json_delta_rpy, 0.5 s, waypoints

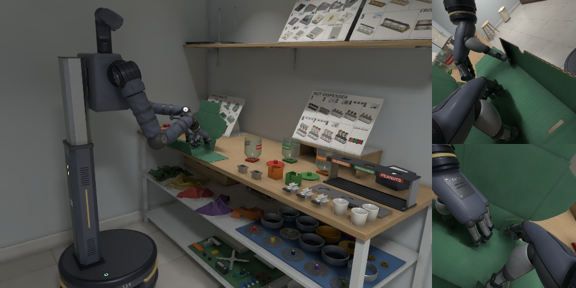R 550 -70 824, -1 28 -96, 100 3 0, 96, tips 16 -13 123, 21 107 124, 4 104 126, -13 104 122, -27 101 104. L 560 37 797, 1 -1 -100, 12 99 0, 74, tips 14 -1 124, 21 -90 125, 4 -91 125, -12 -92 122, -27 -94 108. Base. Camera -497 -1687 1354, 57 78 -26, 81 -58 2

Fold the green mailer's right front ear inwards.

{"right": {"position": {"x": 0.5, "y": 5.0, "z": -1.1}, "rotation": {"roll": 0.1, "pitch": 0.1, "yaw": 0.1}, "thumb": {"thumb_x": 0.5, "thumb_y": -4.1, "thumb_z": -1.4}, "index": {"index_x": 1.0, "index_y": 4.0, "index_z": -2.0}, "middle": {"middle_x": 0.1, "middle_y": 1.7, "middle_z": -0.2}, "ring": {"ring_x": 0.0, "ring_y": 2.5, "ring_z": -0.1}, "little": {"little_x": -0.4, "little_y": 3.3, "little_z": -2.0}}, "left": {"position": {"x": -2.1, "y": 2.1, "z": -10.6}, "rotation": {"roll": 0.3, "pitch": 0.4, "yaw": 0.0}, "grip": 0.76, "thumb": {"thumb_x": 0.2, "thumb_y": -2.0, "thumb_z": -0.4}, "index": {"index_x": 0.3, "index_y": -0.7, "index_z": 0.1}, "middle": {"middle_x": 0.0, "middle_y": -0.1, "middle_z": 0.4}, "ring": {"ring_x": 0.0, "ring_y": 0.2, "ring_z": 0.0}, "little": {"little_x": 0.0, "little_y": -0.4, "little_z": 0.2}}}
